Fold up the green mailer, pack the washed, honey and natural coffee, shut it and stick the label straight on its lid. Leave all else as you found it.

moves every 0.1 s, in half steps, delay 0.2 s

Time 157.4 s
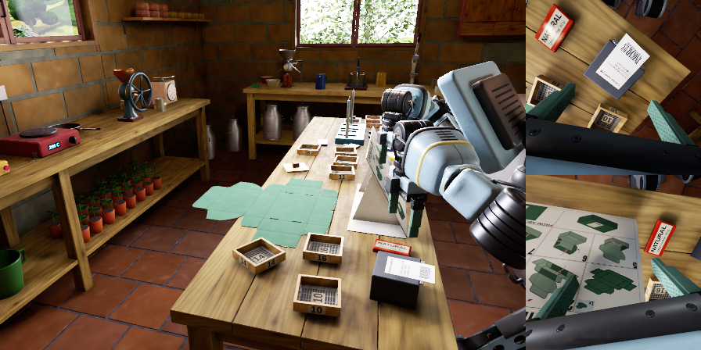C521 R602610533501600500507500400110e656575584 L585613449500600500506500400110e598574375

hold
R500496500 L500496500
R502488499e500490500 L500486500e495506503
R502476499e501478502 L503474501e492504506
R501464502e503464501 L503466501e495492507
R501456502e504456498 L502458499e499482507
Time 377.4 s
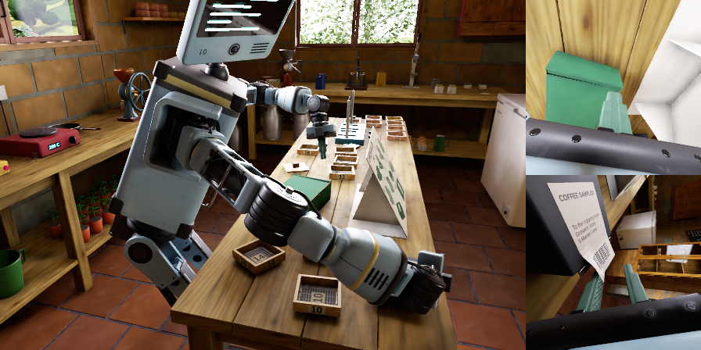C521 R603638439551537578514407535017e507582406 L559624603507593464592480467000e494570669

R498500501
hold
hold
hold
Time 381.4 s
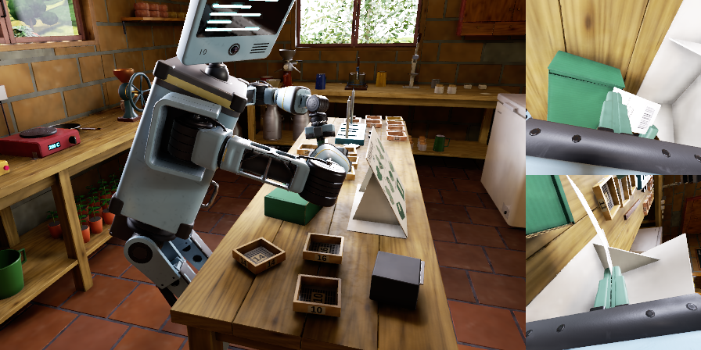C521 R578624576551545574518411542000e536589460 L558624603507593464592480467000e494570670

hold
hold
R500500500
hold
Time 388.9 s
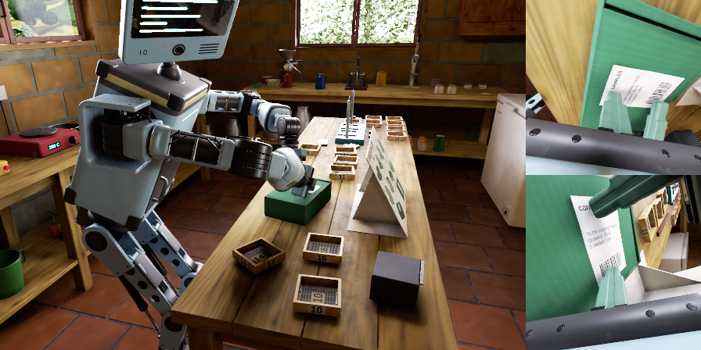C521 R544642571541558571529418550000e493577468 L528640579503593463588480456000e485578663

L533510482
L517512494
L503512501
L494508505
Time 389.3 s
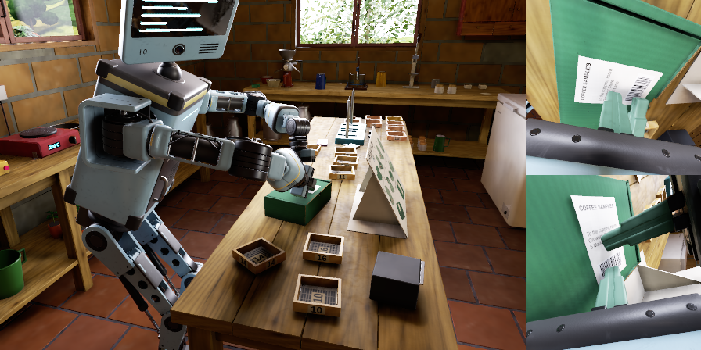C521 R544642571541558571529418550000e493578468 L535641575503593463588480456000e490579658

L485506510
L474506515
L468506520
L466506521
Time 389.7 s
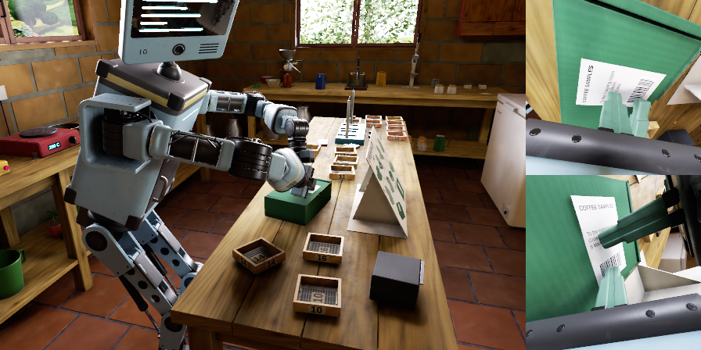C521 R544642571541558571529418550000e493578468 L533641576504593463587479456000e488579660

L466506521
L472508516
L479508512
L486508509
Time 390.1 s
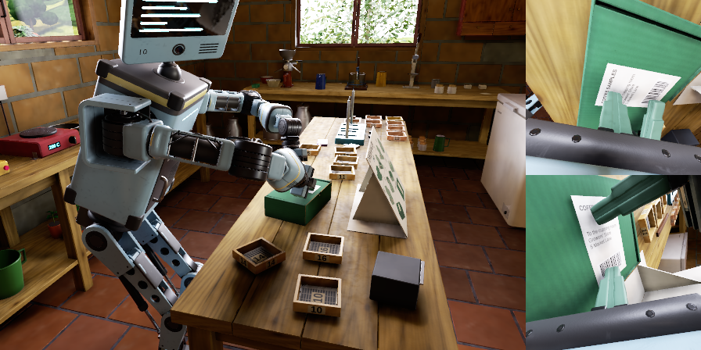C521 R544642571541558571529418550000e493578468 L527641580504593463587479456000e484578665

hold
hold
hold
R506492495 L497490504
R506472490e505462496 L501470506
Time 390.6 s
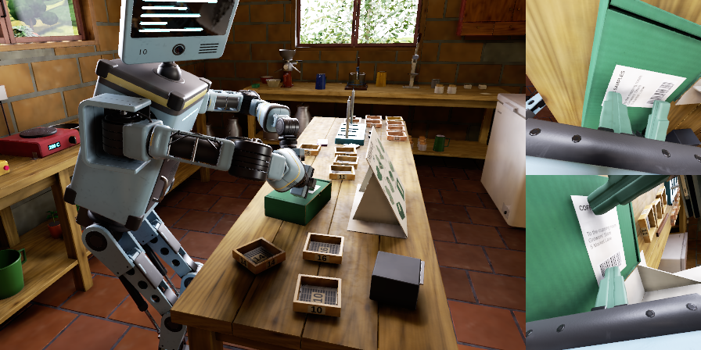C521 R544642571541558571529418550000e493578468 L526641581504593463587479456000e483578666

R500446464e500442469 L517444516
R490436434499500498540e491434435 L532430529500500500540
R481438416500500500540e479440417 L542428542500500500540
R471446412500500500540e471446414 L547434551501500502540
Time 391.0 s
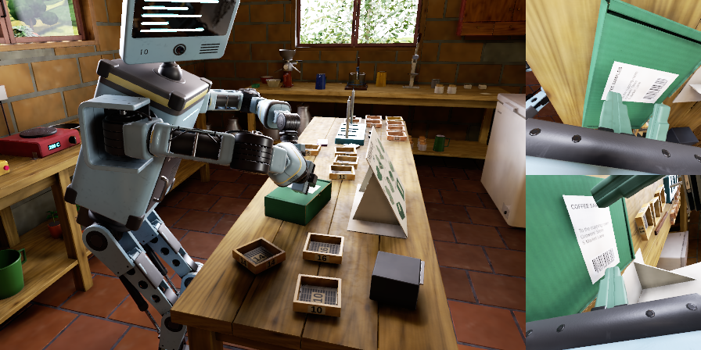C521 R545634565541559570530419551000e493567461 L528633584503593463587480456000e482574667

R466450412500500500540e464448413 L550438558500500500540
R465456415498500501526 L546448558500500500531
R472464433 L536458547
R481474456500498500500 L524470531e500482500
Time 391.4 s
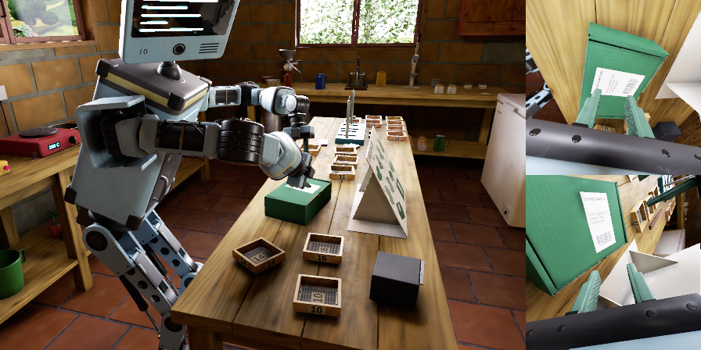C521 R538623546542559569530419550055e486557442 L538619595503593463588480456051e481569669

R490492478 L512490516
R499498494
hold
hold
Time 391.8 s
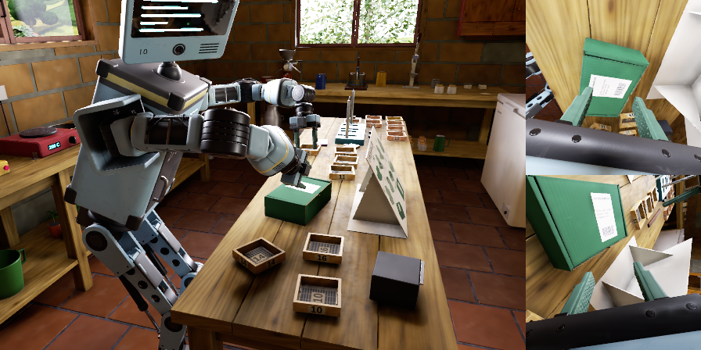C521 R535618538541559570530419551059e482552437 L542613600503593463588480456060e481567669

hold
R500500500
hold
L501500497
hold
L500500500
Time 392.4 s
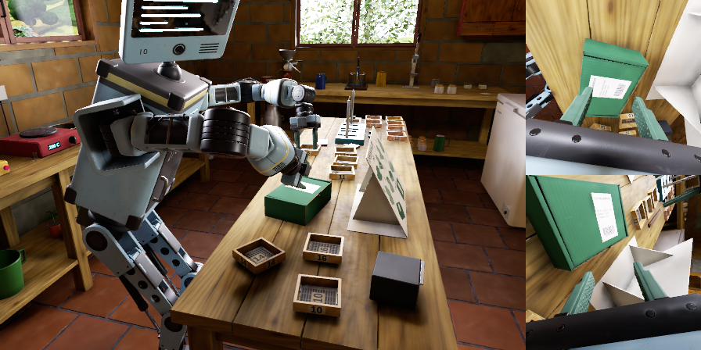C521 R535618538541559570530419551059e482552438 L542614600503593463587480456060e481567669

hold
hold
hold
hold
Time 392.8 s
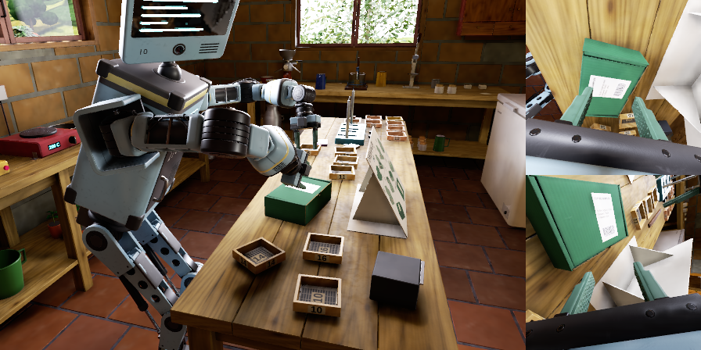C521 R535618538541559570530419551059e482552438 L542613600503593464587480456060e481567669

hold
hold
hold
hold
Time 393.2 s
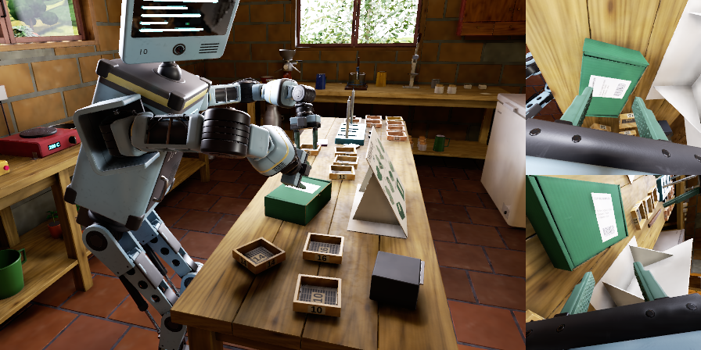C521 R535618538541559570530419551059e482552438 L542613600503593464587480456060e481567669

done
